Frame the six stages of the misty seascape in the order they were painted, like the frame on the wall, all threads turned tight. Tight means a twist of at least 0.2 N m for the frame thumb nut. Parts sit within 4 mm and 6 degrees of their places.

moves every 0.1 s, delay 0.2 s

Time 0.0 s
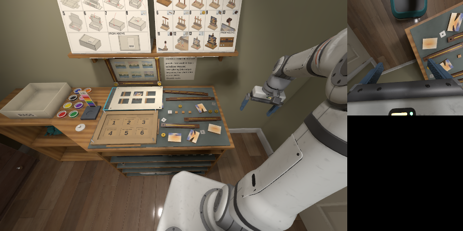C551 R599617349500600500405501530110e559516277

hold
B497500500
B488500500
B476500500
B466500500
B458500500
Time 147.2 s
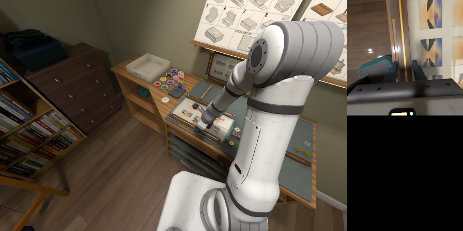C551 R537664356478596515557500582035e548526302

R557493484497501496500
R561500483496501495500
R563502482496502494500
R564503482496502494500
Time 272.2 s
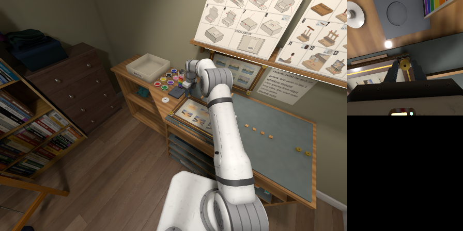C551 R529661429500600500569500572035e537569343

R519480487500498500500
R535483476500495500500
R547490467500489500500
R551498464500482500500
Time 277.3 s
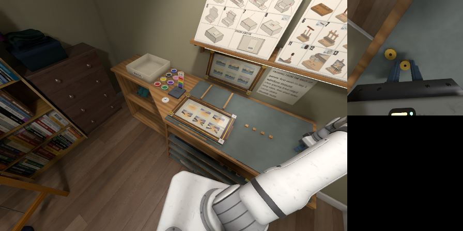C551 R679672324500600500402500483024e617553291

R482476512500493500500
R466477524500484500500
R454483532500470500500
R448490534500456500500
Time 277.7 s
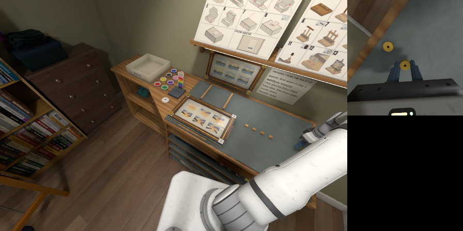C551 R674664328500600500403500475024e613549291

R447493535500450500500
R447493536500449500500
R447493536500448501500
R448493536500448501500
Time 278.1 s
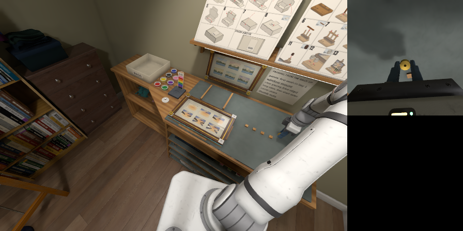C551 R652659343501600499439500421024e600540297

R448494535500448500500
R447493535501448500500
R447493535500448501500
R448493535500450501500
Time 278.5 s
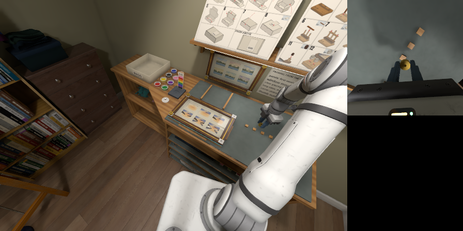C551 R629657359501600499513499401024e587537304

R450494535500457501500
R454496531501468501500
R470505521501482501500
R486512510500494500500
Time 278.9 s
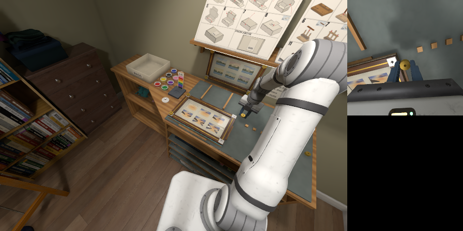C551 R606654374501600499574499433024e576536310

R496510503
hold
R500500499
hold
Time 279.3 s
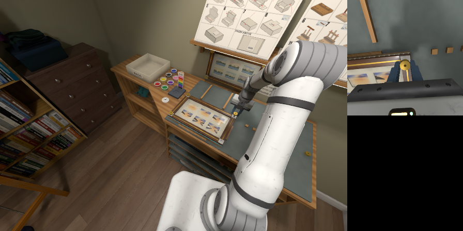C551 R600657379501600499581499441024e572538314

hold
hold
R500503500
R501507500
R501509500
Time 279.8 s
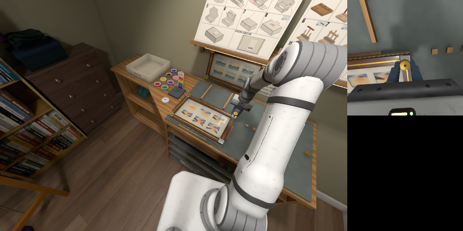C551 R600657378501600499580499440024e572538314

R500508500
hold
R500502500
hold
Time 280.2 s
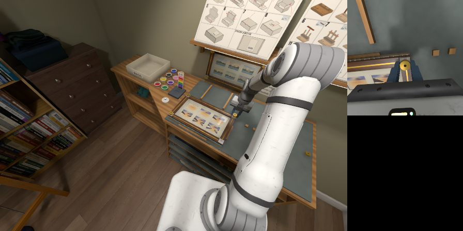C551 R600661379501600499580499440024e573540316

hold
R500501500500523500500
R500500500500546500500
R500500500500554500500
R500500500500555500500
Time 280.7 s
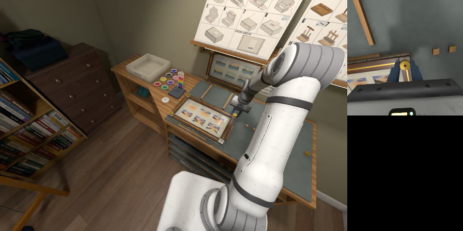C551 R600661379500600499572499430024e573540316

R500500500500555500500
R500500500500555499500
R500500500500555499500
R500500500500555500500
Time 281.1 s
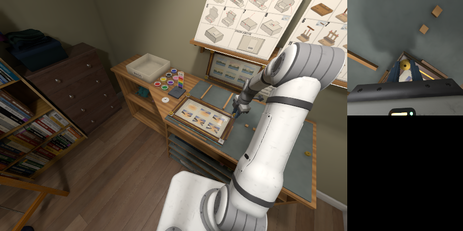C551 R600661378500600499497499400024e573540316

R500500500500555500500
R500500500500555500500
R500500500501555500500
R500500500500555499500
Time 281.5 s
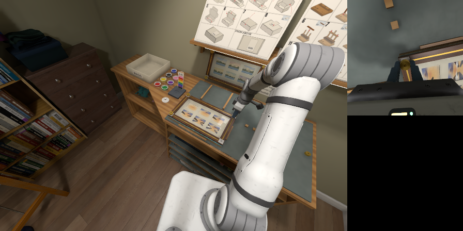C551 R600661378500600499424500435024e573540316

R500500500500555500500
R500500500500554500500
R500500500500554499500
R500500500500555499500
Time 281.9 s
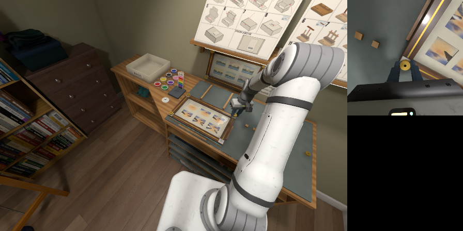C551 R600661378500600499401500512024e573540316

R500500500500555500500
R500500500500555500500
R500500500500555499500
R500500500500555499500
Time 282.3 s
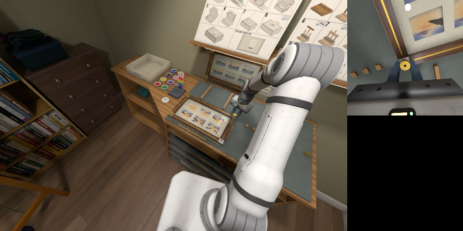C551 R600661378500600499442501581024e573540316

R500500500500555500500
R500500500501555500500
R500500500501554499500
R500500500500554500500
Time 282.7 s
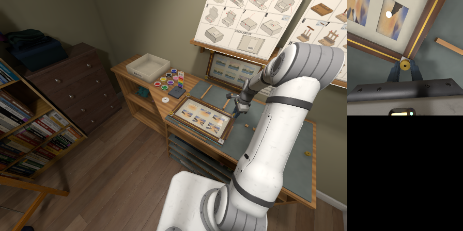C551 R600661378500600499521501598024e573540316

R500500500500555500500
R500500500501555499500
R500500500501555500500
R500500500500551500500
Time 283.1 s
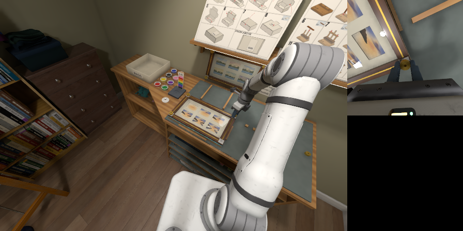C551 R600661379500600499586500551024e573540316

R500500500500532500500
hold
R500500500500502500500
hold
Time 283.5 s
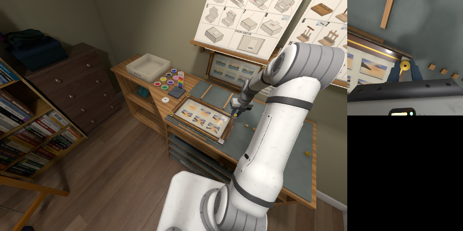C551 R600661379500600500599500485024e573540316

hold
R500500500500500500510
R500500500500500500507
hold
hold
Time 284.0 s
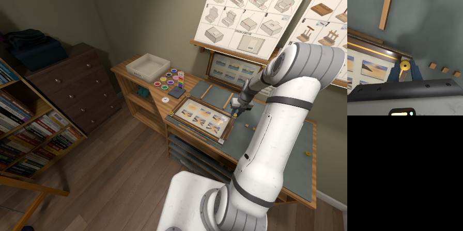C551 R600661379500600499599499483024e573540316

R500500500500496500500
R500500500500476500500
R500500500500454500500
R500499499500443500500
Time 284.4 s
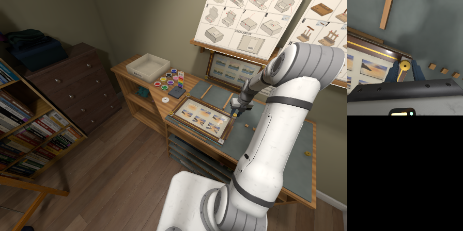C551 R600661379500600499600500491031e573540316

R500499499500441500500
R500500500500442500500
R500500500500442500500
R500500500499441500500
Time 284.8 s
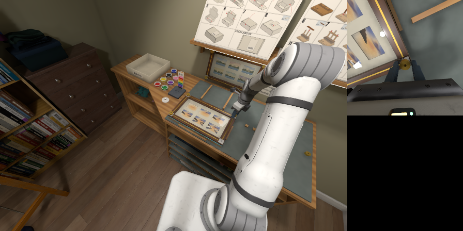C551 R600661378501600500573500568031e573539316

R500500500499441500500
R500500500500442500500
R500499500500442500500
R500499499500441500500
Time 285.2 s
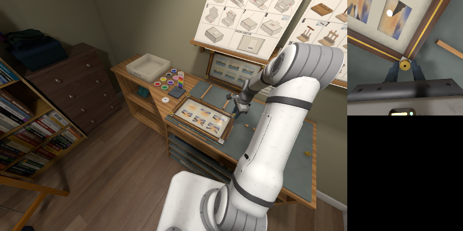C551 R600661379501600499494501600031e573540316

R500500500500441501500
R500500500499442500500
R500500500499442500500
R499500500500441500500
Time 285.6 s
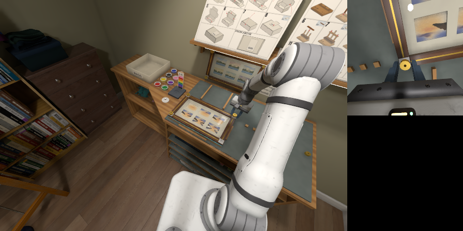C551 R600661379500600500419500558031e573539316

R500500500500441500500
R500499499500442500500
R500500500500442500500
R500500500500441500500
